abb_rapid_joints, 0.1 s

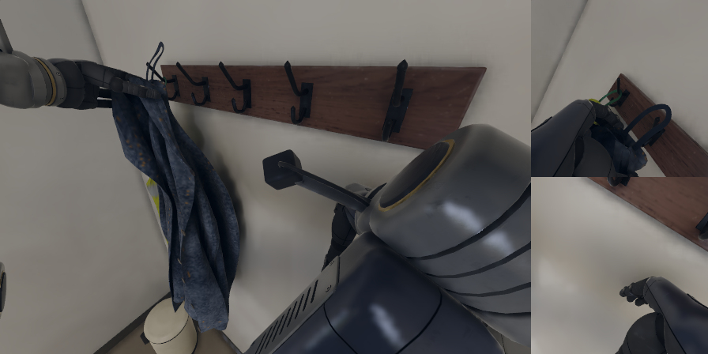R joints -75 89 18 124 -106 -107 -18, 339 -143 1467, 27 7 -96, 83 -52 19, 96, tips 15 -12 123, 21 106 124, 4 106 125, -13 107 122, -28 104 102. L joints 36 91 -22 91 57 -83 88, 570 173 1659, 51 -81 -31, -86 -50 -10, 65, tips 15 -7 125, 21 -83 126, 3 -89 125, -13 -82 122, -28 -89 109. Torso joints 815. Camera 126 -8 1702, 87 -10 -49, -11 -99 0
T_ROB_R: MoveAbsJ [-74.7,89.3,17.9,123.7,-105.6,-106.9,-17.9], vmax, fine, tool0;
T_ROB_R: g_MoveTo 96.0;
T_ROB_R: Set_thumb [14.9,-12.0,123.1];
T_ROB_R: Set_index [21.1,105.6,124.2];
T_ROB_R: Set_middle [3.9,106.3,125.3];
T_ROB_R: Set_ring [-12.6,106.7,121.6];
T_ROB_R: Set_little [-28.1,104.4,102.2];
T_ROB_L: MoveAbsJ [36.3,91.2,-22.3,90.8,57.0,-83.0,88.2], vmax, fine, tool0;
T_ROB_L: g_MoveTo 64.7;
T_ROB_L: Set_thumb [15.1,-6.7,124.5];
T_ROB_L: Set_index [21.5,-83.5,125.7];
T_ROB_L: Set_middle [2.8,-89.2,125.5];
T_ROB_L: Set_ring [-13.2,-81.6,121.8];
T_ROB_L: Set_little [-28.0,-88.9,109.3];
Set_torso [814.9];

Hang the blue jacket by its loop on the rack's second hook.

T_ROB_R: MoveAbsJ [-74.8,89.3,17.7,123.8,-105.8,-107.0,-18.0], vmax, fine, tool0;
T_ROB_L: MoveAbsJ [36.4,91.0,-22.4,89.0,57.0,-81.4,87.0], vmax, fine, tool0;
T_ROB_L: g_MoveTo 50.1;
T_ROB_L: Set_thumb [20.5,-50.7,114.4];
T_ROB_L: Set_index [19.1,-63.5,122.8];
T_ROB_L: Set_middle [4.7,-73.8,123.2];
T_ROB_L: Set_ring [-11.5,-75.6,121.5];
T_ROB_L: Set_little [-27.4,-87.8,109.1];
